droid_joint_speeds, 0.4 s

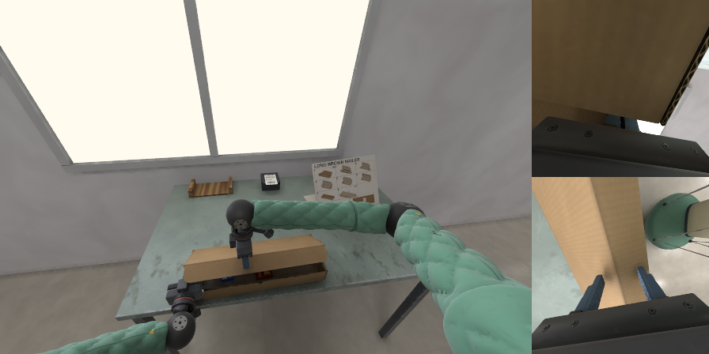R joints 64 31 -82 121 67 -96 -5, 572 3 1036, -1 0 -100, -100 -3 1, 58. L joints 31 54 -84 124 -54 -78 106, 613 215 961, 100 5 -5, -5 100 -4, 3. Torso joints 871. Base. Camera 150 -10 1650, 83 -12 -55, -14 -99 0

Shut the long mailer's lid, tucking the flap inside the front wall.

[0.00, 0.00, 0.00, 0.00, 0.00, 0.00, 0.00, 0.47, 0.00, 0.01, 0.00, 0.00, -0.01, 0.01, 0.00, 0.90, 0.000, 0.000, 0.000, 0.000]
